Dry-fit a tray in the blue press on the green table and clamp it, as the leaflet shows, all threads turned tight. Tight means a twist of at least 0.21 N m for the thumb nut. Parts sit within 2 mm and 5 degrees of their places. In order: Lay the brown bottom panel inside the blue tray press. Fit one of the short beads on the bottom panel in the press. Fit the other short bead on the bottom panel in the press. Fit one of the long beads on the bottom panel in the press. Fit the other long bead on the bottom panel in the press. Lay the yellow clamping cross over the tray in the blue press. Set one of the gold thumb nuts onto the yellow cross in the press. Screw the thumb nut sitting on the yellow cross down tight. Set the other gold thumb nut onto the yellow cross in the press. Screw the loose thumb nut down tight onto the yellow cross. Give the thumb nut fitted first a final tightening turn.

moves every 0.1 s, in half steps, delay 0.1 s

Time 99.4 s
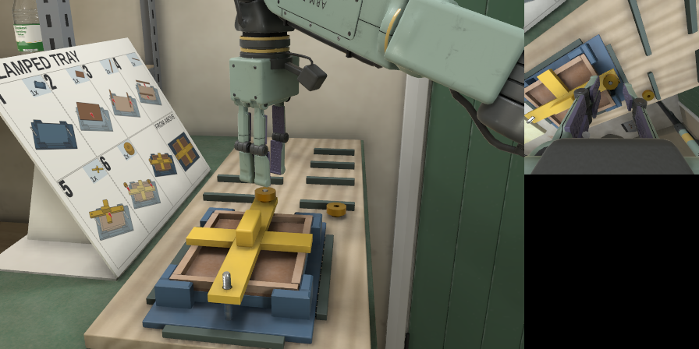C519 R505552412500600500556500583039e560517344

R539502516500420500500
R545524517500410500500e520476487
R544528519500408500500e522474488
R545528517501408498500e522474490
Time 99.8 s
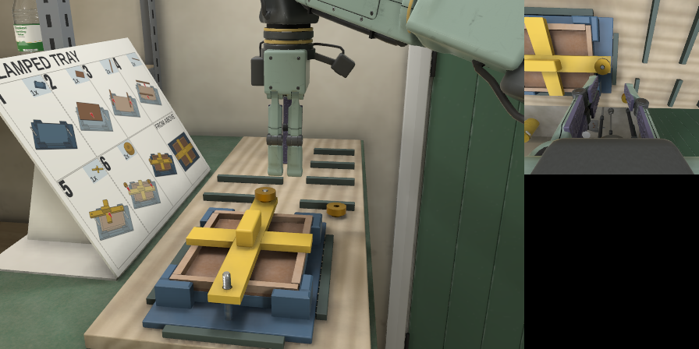C519 R513554414499600499508501600043e563514343

R545528517502406499500e517482491
R547530518502406501500e508504488
R545528517500410500500e505504491
R541526516501414498500e498514491
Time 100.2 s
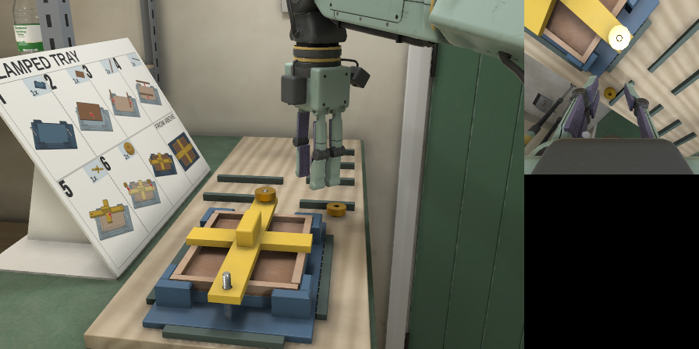C519 R522560418499600500445500583042e566510340

R539524516502420499500e500512494
R530520513502440499500e502506494
R519512508500462500500
R509504505500482500500
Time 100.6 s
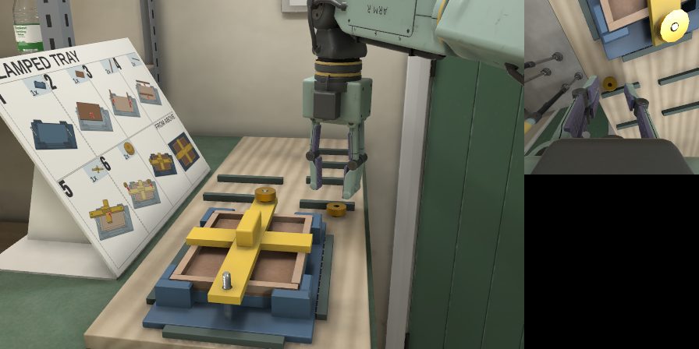C519 R529565421499600500410500545043e567511339

R504502501500494500500
hold
hold
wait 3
R499510502
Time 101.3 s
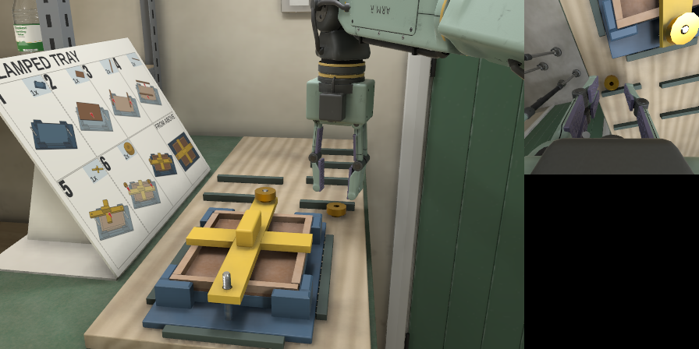C519 R530565421499600500409500542043e567511339

R498520501501500498500
R498532501
R498536499
R500530500
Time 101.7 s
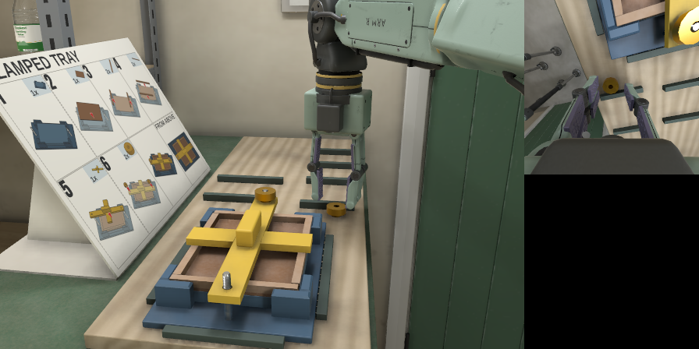C519 R530570421500600500409500542043e566513339

R502520501
hold
R500502500
hold
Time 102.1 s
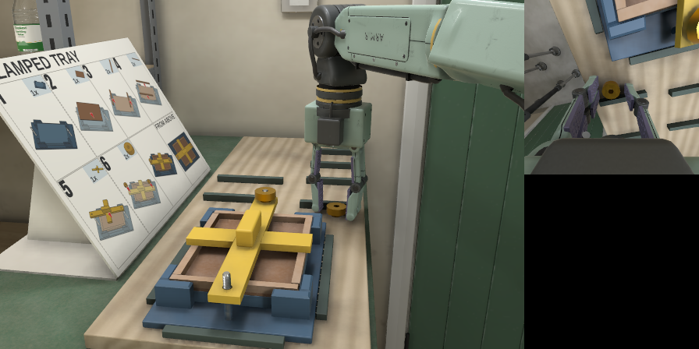C519 R530573421500600500409500542043e566515339

R500500500500500500460
R500500500500500500460
R500500500500500500460
R500500500500500500462
hold
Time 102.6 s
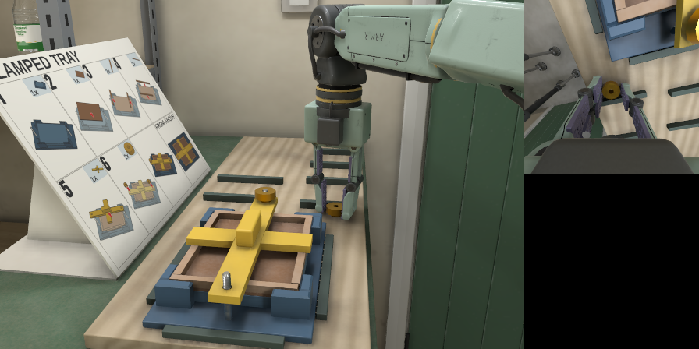C519 R530573421500600500409500542028e566515339

hold
hold
hold
hold
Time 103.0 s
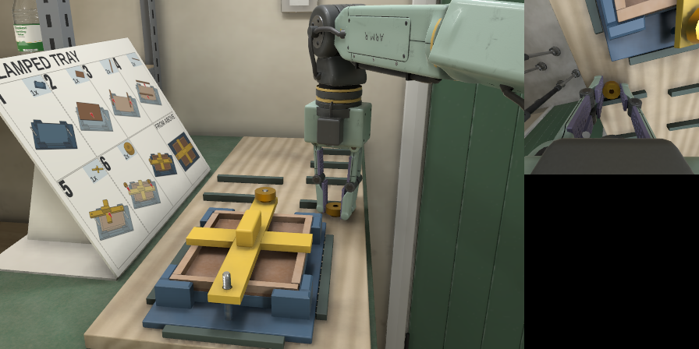C519 R530573421500600500409500542027e566515339

hold
R500484500
R497466495500492500500
R491448483500466500500e508496494
R482444468500438500500e514496487
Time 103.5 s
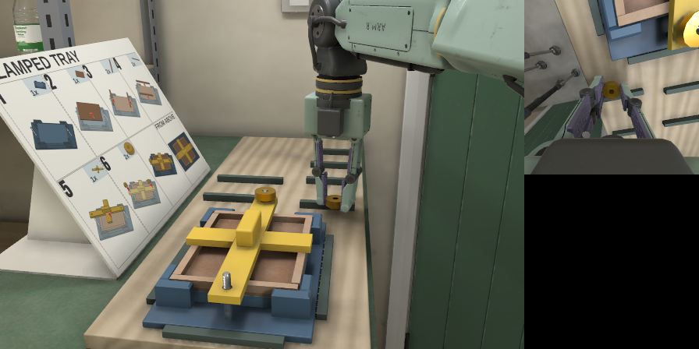C519 R529567420500600500406500533027e567513338

R475458457500416500500
R472476452500408500500e528476483
R474488453500404500500e518498480
R473490450500404500500e518500482
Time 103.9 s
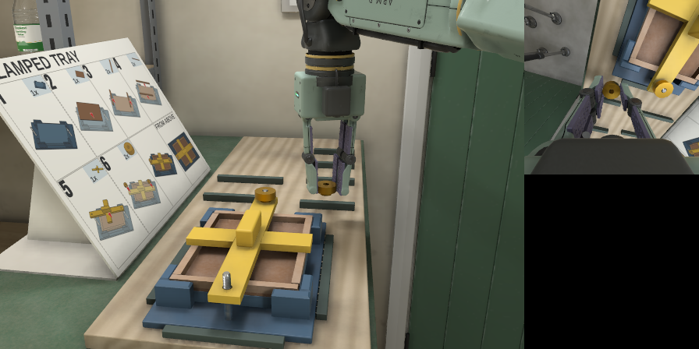C519 R524561412500600500402500479027e570510336

R473490450500404500500e523486486
R473488450498404499500e517496486
R473488450498404499500e514500487
R473490450500404500500e517490491
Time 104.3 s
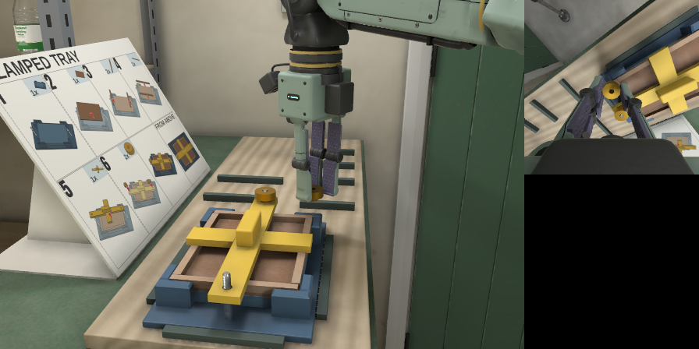C519 R519559402500600500438500422027e574510332

R473488450500402500500e513496491
R473488450500402500500e512502489
R473490450498402499500e512492495
R473490450498402499500e510494495
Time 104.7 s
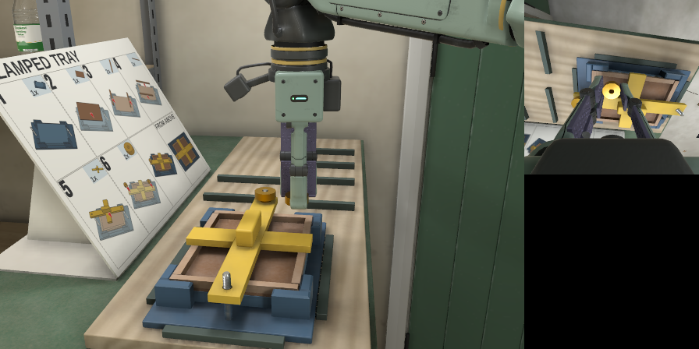C519 R513557392500600501502501400027e577510330

R472488452498402501500e506502493
R473490450499404502500
R473490450500402500500
R473488450500402500500e502500499
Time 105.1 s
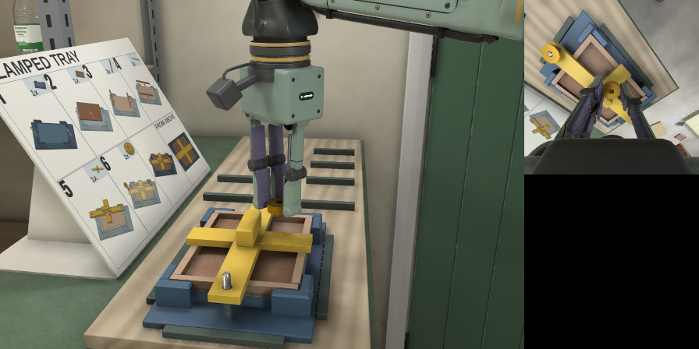C519 R507555382500600500566500424027e579509329

R472488452500404500500e499506498
R472490452500404500500e501494502
R473488450498402499500e506480508
R475490451498404499500e501494504
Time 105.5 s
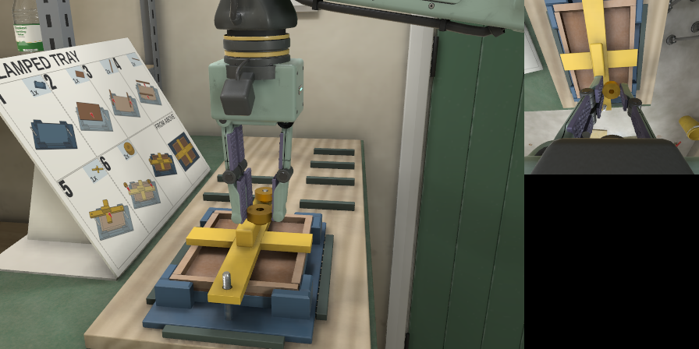C519 R501552372500600501599500485027e579508329

R474490453498406499500e493506502
R472494452500404500500e493504504
R474502455499406502500e496496505
R477514458498414501500
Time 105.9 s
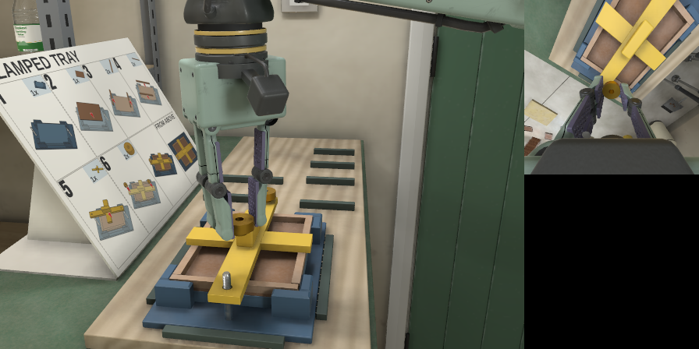C519 R495551361500600501582499557027e578507330

R486528471498442499500
R492532485500474500500
R497522495499492502500
R501508498
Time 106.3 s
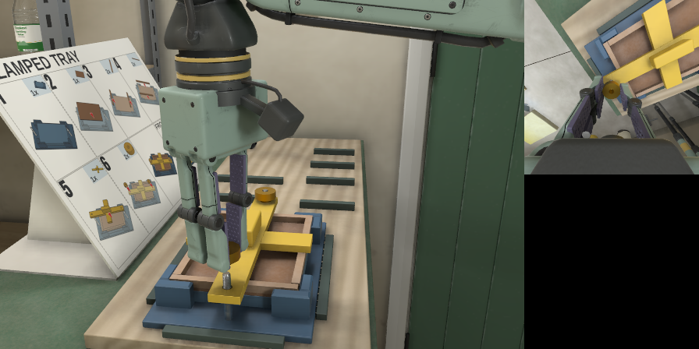C519 R493556356500600500564500577027e578508330

R500500500500500500500
hold
R499500502
hold
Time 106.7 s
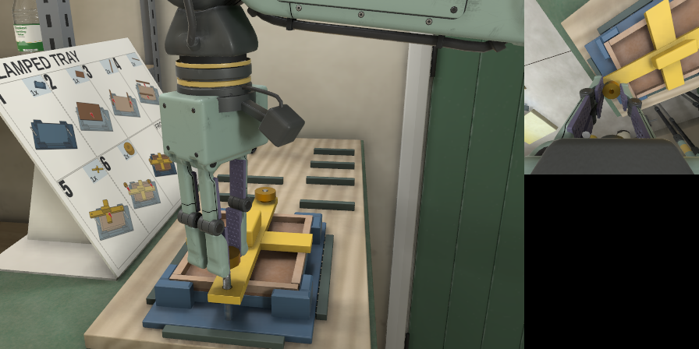C519 R493557356500600500563500577027e578508330

hold
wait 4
R501504498
R503508497500498500500
R503510497
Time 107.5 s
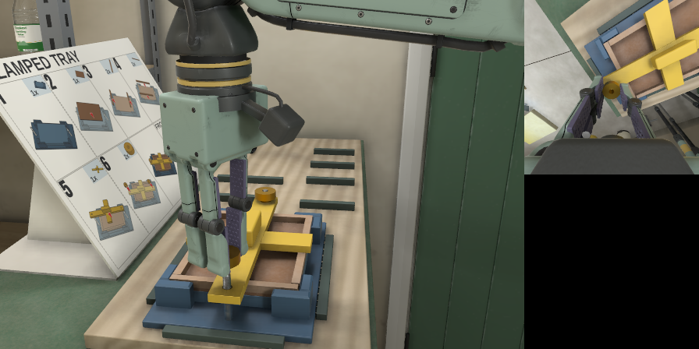C519 R493557356500600500563500577027e578508329

R502510499
R500512500
R500514500
R500514500
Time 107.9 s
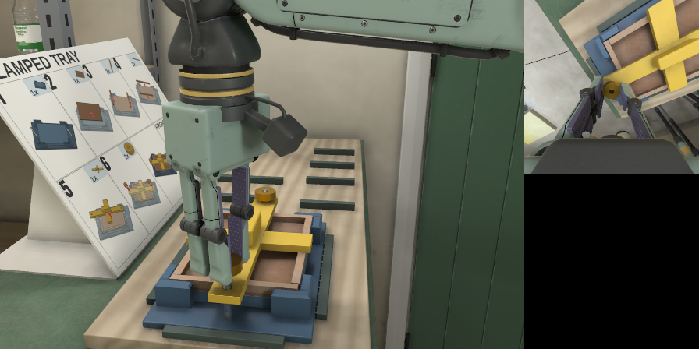C519 R493559356500600500563500578027e579509329

R500510500
hold
hold
hold
